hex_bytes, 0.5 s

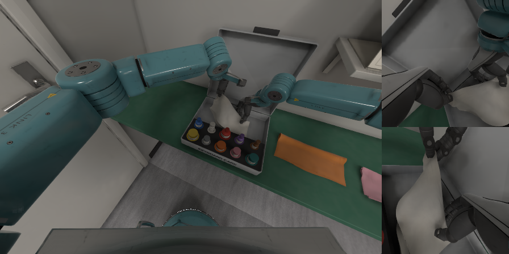R 231 457 385, -12 97 -23, -4 22 97, 30, tips 15 25 125, 21 69 126, 4 69 125. L 124 351 431, 1 100 3, -43 3 -90, 0, tips 16 -42 123, 22 -55 125, 4 -51 124. Base. Camera 489, 0 81 59, 100 0 0

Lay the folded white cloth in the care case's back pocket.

826777849800800800AFB800800800800800800800800800800800800800800800FF6800800800800800800800800800800800800
